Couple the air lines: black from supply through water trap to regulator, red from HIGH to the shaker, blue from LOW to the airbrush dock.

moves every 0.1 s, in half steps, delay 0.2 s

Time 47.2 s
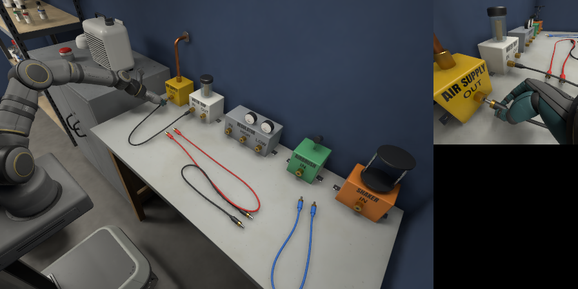C543 R437649485524571566582522447003t514529605i513551606m505537553e364579407

R507502501
R506504499
R506504499
R505504497
R505504497
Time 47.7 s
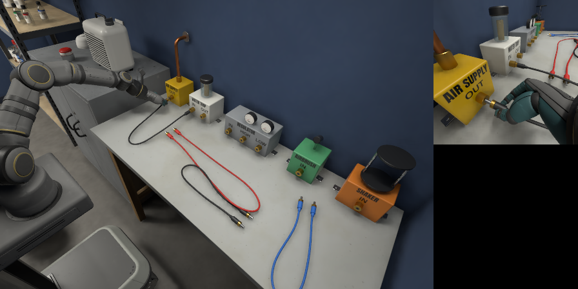C543 R438649486523571567583522448003t514529605i513551606m505537553e364580408

R503500501497504504500
R499496503494510505500
R497490504493514508500
R496490500492516506500
R496492500
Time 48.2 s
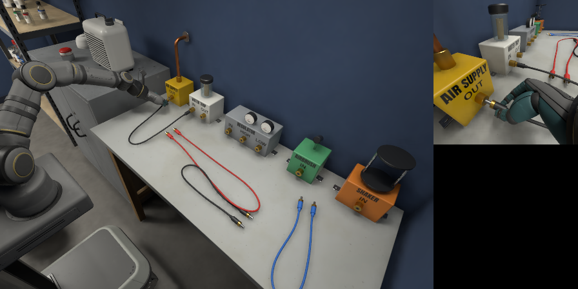C543 R439650486524572566582522447003t513529605i513551606m505537553e365581408

hold
R500496500498502501500
hold
hold
hold
